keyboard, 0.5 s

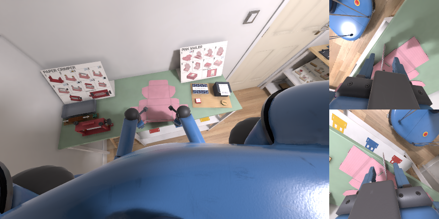R 103 789 277, 0 100 10, -54 8 -84, 50. L -180 790 262, 0 100 9, -63 -8 77, 51. Base. Camera 1668, 0 90 43, 100 0 0

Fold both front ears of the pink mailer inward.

R> d1 f28 w2 i1 L> d1 f28 w1 i1
